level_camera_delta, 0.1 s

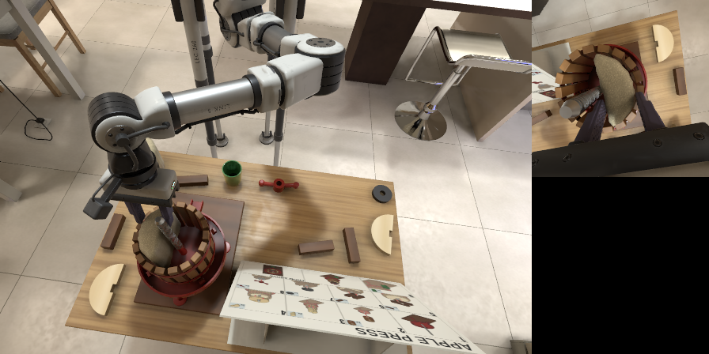R -195 521 205, -2 97 -23, -99 1 12, 46. Base. Camera 1504, 4 86 50, 100 -4 0

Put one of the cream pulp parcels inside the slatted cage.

R501506501500500500490 B500500500
